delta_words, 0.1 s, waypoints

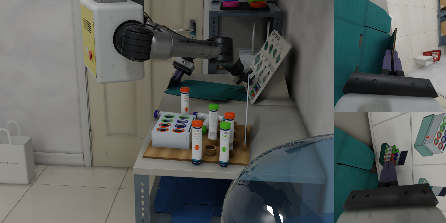R 386 610 2138, 60 64 48, 72 -69 2, 0. L 40 626 2237, -53 73 -42, -82 -33 46, 3. Base. Camera 1528, 0 34 94, 100 0 0

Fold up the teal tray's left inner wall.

R right 10 down 6 near 7 cw 1 open 5 L left 2 down 2 near 3 tipnear 1 cw 1 tipleft 1 close 3 B500500500
